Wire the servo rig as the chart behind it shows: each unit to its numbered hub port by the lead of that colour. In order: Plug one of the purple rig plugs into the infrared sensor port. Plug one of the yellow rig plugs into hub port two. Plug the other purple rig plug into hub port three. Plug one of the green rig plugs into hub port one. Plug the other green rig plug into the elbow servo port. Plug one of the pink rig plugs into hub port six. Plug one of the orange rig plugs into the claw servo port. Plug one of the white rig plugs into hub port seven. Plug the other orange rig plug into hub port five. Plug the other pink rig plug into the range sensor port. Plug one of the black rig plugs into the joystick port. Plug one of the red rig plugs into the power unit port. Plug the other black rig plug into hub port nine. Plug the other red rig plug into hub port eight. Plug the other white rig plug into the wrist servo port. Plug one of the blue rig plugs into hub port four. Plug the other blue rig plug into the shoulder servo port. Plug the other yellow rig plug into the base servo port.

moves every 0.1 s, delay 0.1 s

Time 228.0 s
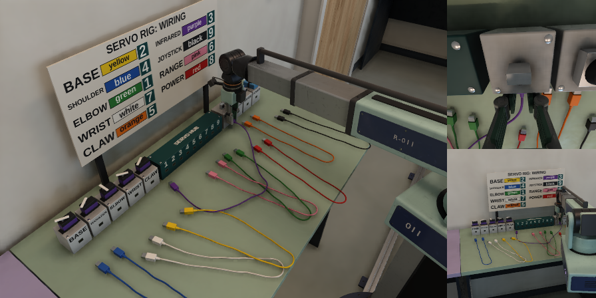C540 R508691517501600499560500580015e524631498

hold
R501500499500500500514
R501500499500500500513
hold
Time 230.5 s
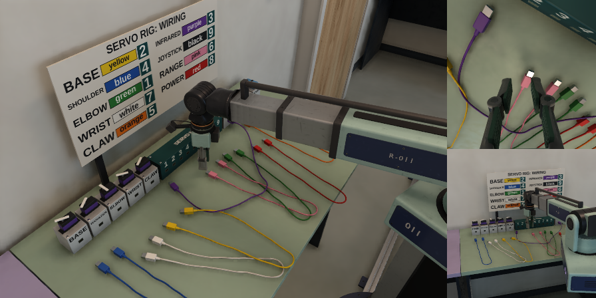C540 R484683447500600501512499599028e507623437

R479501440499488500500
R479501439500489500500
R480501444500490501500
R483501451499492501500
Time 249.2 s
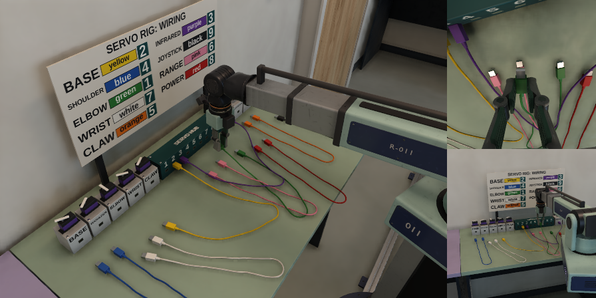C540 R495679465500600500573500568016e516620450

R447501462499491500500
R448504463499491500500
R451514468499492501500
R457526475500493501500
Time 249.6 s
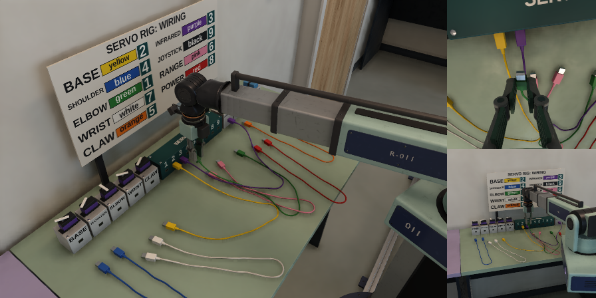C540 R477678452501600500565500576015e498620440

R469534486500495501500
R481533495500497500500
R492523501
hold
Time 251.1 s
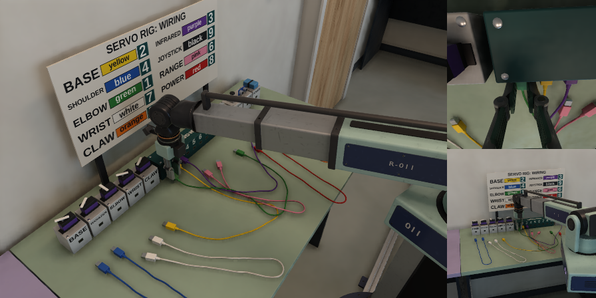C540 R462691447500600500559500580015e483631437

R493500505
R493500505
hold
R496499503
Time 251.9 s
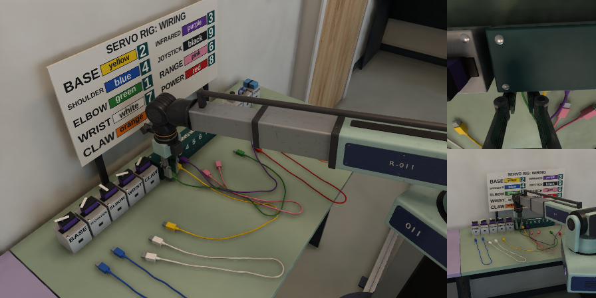C540 R459691449501600499559500581015e481631439

R511501487501493501500
R513502482500488500500
R508507485500486500500
R503512492500488500500
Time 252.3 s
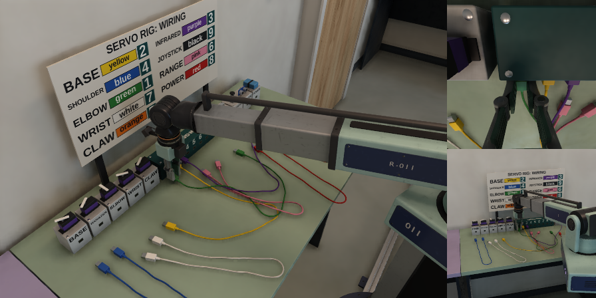C540 R462691446500600500554500584015e485631435

R501510497
hold
R501505499
hold
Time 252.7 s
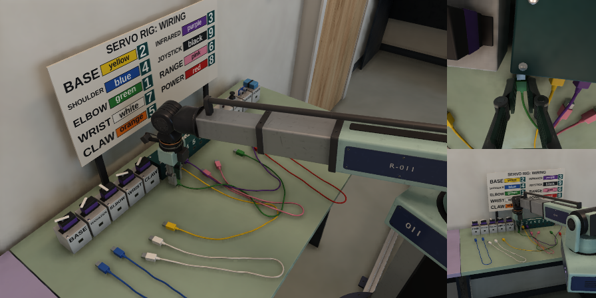C540 R463694444500600500545500589015e485633433

hold
R501504499500500500514
R501504499500500500507
hold
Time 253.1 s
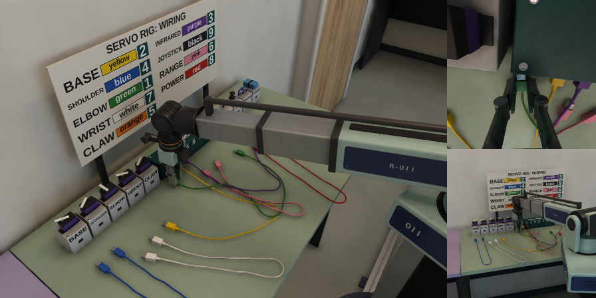C540 R463694444500600500544500590019e485633433

hold
R501501499
R503504498
R504506498
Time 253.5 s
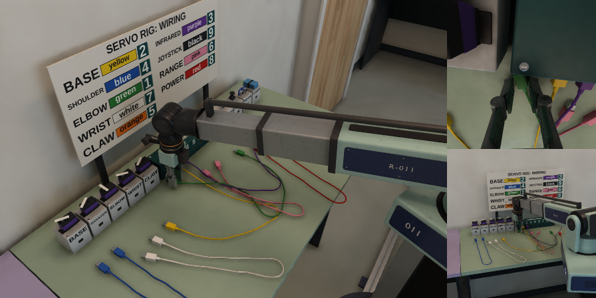C540 R463695443500600500545500590022e486634433

hold
hold
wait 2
R497500501
R495500502
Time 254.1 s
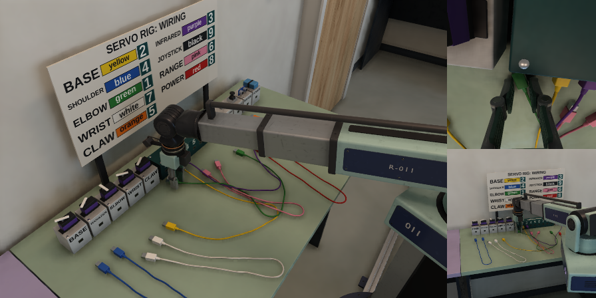C540 R464696443500600500545500590022e487635432

R495500502
hold
hold
hold
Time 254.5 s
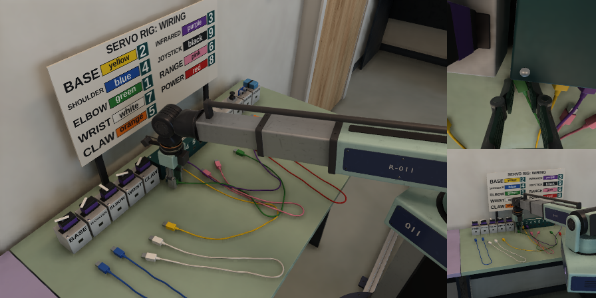C540 R463696444500600500545500590022e485636433

R500500500500500500478
hold
hold
hold
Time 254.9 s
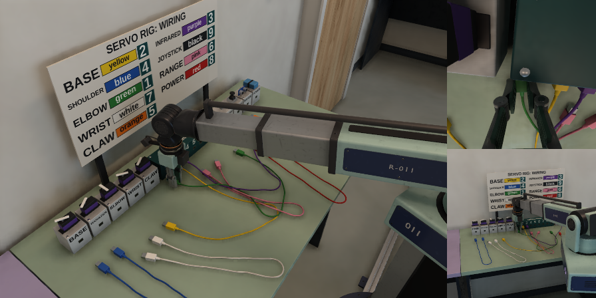C540 R463696444500600500545500590015e485635433

R500495500
R500487500500502500500
R501482501500506500500
R501481501500511500500
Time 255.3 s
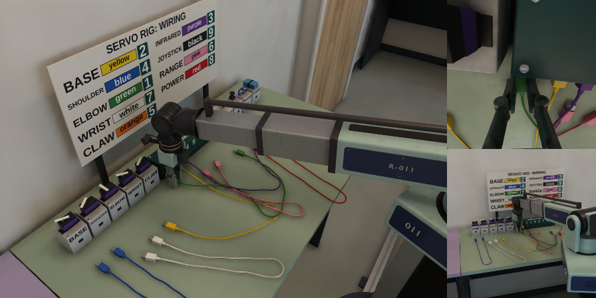C540 R463694444500600500546500589015e485634433

R503488503500513499500
R505497504499512499500
R505503505
R503504504500504500500
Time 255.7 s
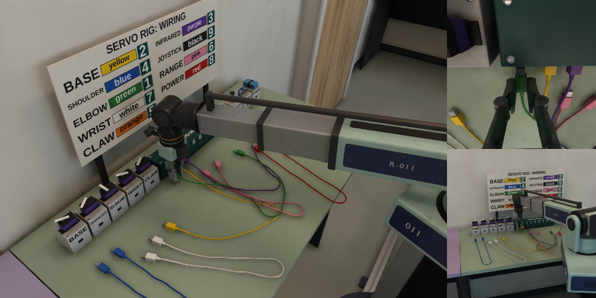C540 R464690444500600500557500582015e486630434

hold
hold
hold
R497500502
R495500504
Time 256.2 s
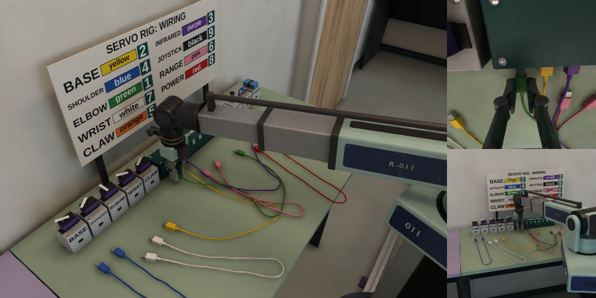C540 R464691445500600500560500580015e487631435

R493500505
R493500505
R493500505
R492500505
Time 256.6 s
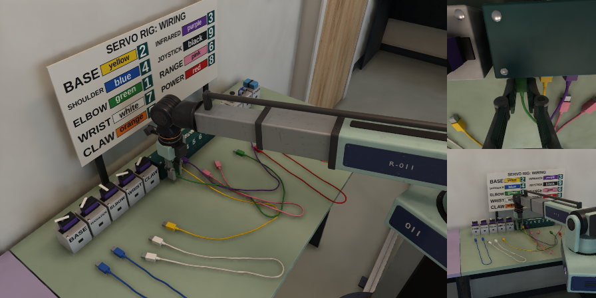C540 R462691447500600500559500580015e485631436

R492500506
R491500506
R491500507
R491500506
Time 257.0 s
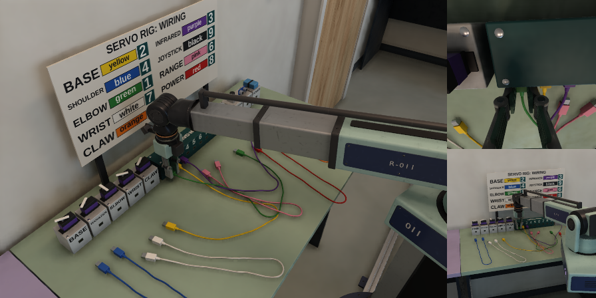C540 R460691448501600500559500580015e482631438

R492500506
R495500503
R498500501
R501500499
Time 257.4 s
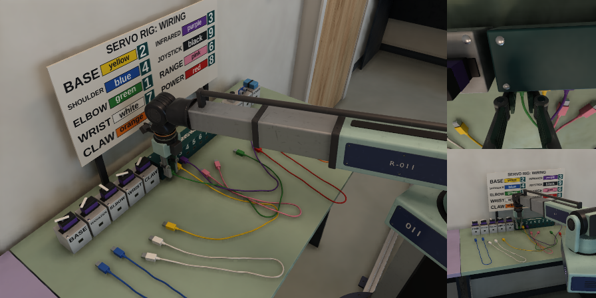C540 R459691449502600499559500580015e480631439

R502500499
hold
R502500499
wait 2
R502500499500500500514
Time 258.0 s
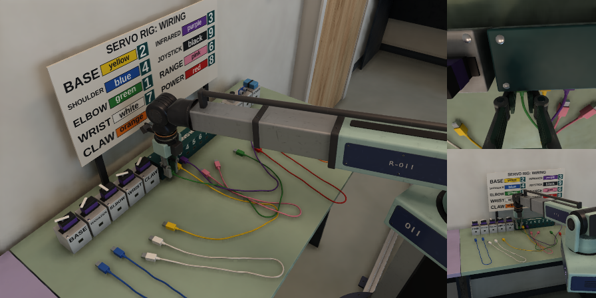C540 R459691449500600500559500580015e482631438

R502500499500500500508
hold
hold
hold
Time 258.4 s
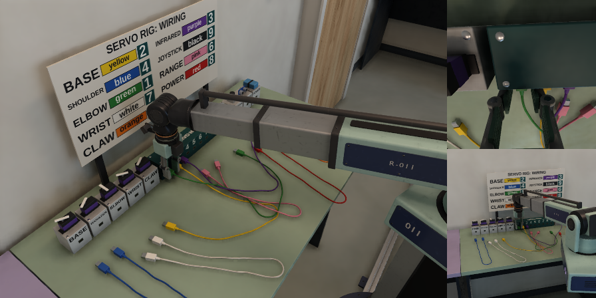C540 R460691449500600500559500580023e482631438

hold
R500493500
R500480500
R510473505
R526475515500499500500
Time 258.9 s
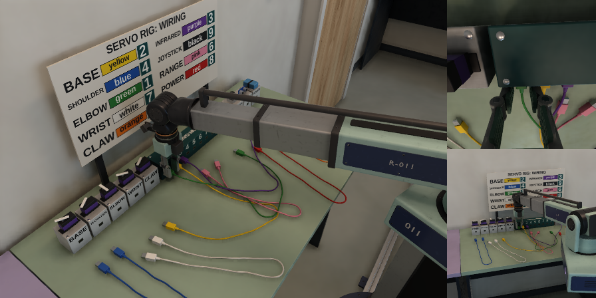C540 R460689449500600500559500580023e482629438

R542485524
R550493529499498500500
R553499531
R554501532
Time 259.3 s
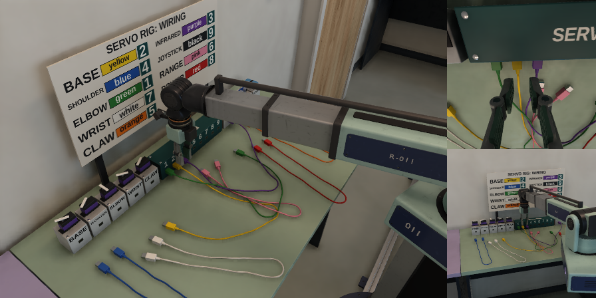C540 R472682456500600500558500581023e493623443

R554502532501499500500
R554502531501498500500
R554502531
R554502531
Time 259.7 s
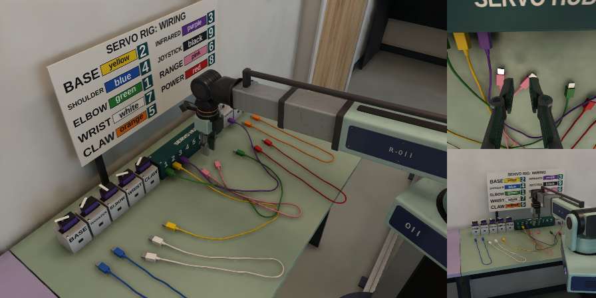C540 R491682467499600500557500582023e511623452

R550502529500499499500
R544502525
R531502518
R517501510
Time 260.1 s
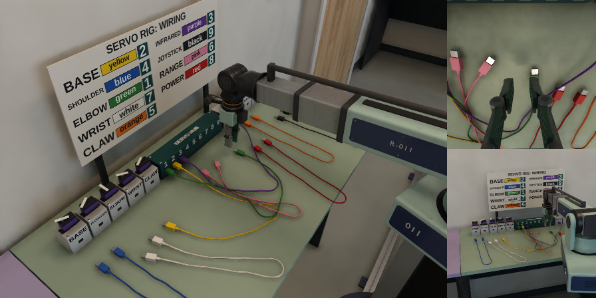C540 R509683477500600500556501583023e527624461

hold
hold
hold
hold
hold
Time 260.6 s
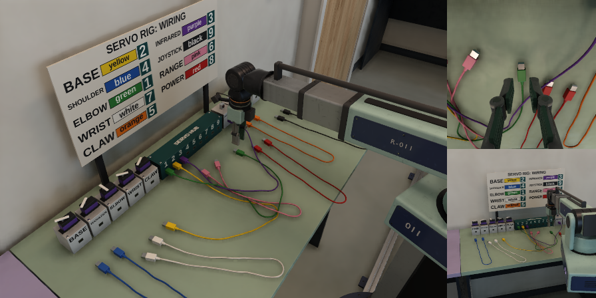C540 R513683480500600500556500583023e531624462

R503509498500500500505
R506518496
R507526495
R506528496
R504525497
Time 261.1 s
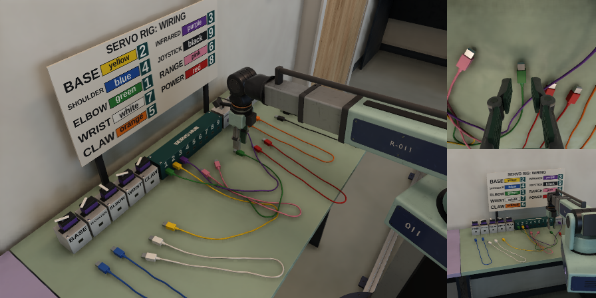C540 R514688479500600500556500583028e532628462

R502520499
R500512500
hold
R500501500
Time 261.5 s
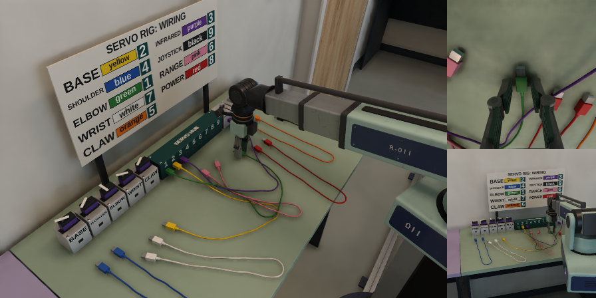C540 R515696478500600500556500583028e533635461

hold
hold
R500500500500499500472
hold
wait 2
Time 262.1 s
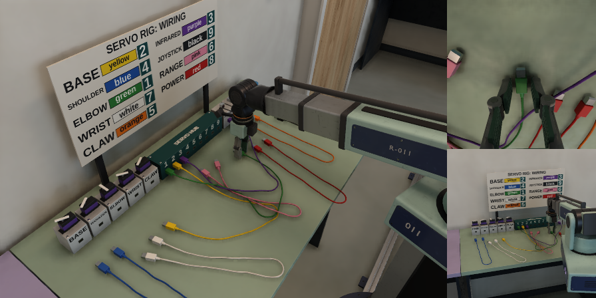C540 R515696478500600500555500583027e533635461

hold
hold
R500497500
R500486500
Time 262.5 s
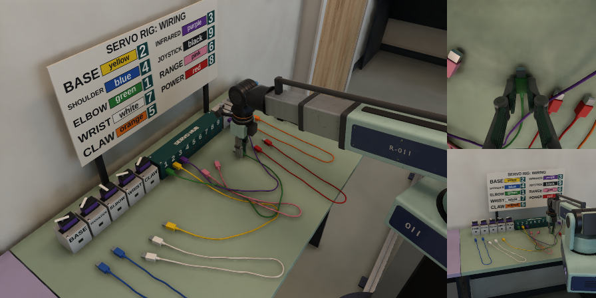C540 R515696478500600500555500584015e533635461

R499472499
R495456495500501500500
R489448490
R479449480
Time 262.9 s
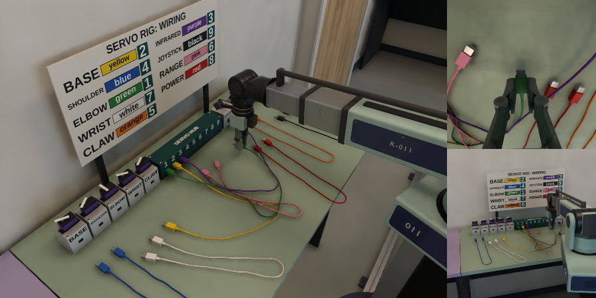C540 R514686477500600500555500583015e533628460

R470457472
R462470464
R457481460500501500500
R455490457
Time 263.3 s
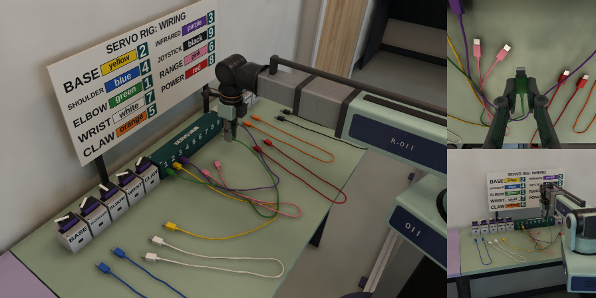C540 R504671467500600500556500583015e525614453

R453496456
R453499456
R453500456499501501500
R454500456
